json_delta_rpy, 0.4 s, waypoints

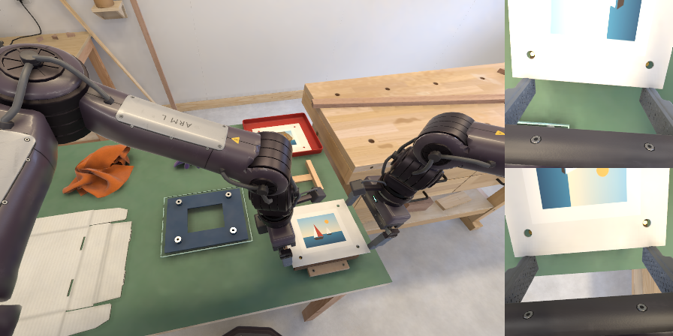R 417 -259 58, -4 16 -99, 98 22 0, 110. L 372 -57 58, 3 -16 -99, -98 -22 0, 110. Base. Head 2 50. Camera 132 1 603, 64 2 -77, 4 -100 0

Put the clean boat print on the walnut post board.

{"right": {"position": {"x": -0.8, "y": 2.4, "z": -9.3}, "rotation": {"roll": 0.6, "pitch": 0.0, "yaw": 0.1}}, "left": {"position": {"x": 0.3, "y": -3.3, "z": -9.6}, "rotation": {"roll": -0.8, "pitch": 0.0, "yaw": -0.1}}, "base": {"forward": 0.0, "left": -0.2, "turn_left": 0.0}}
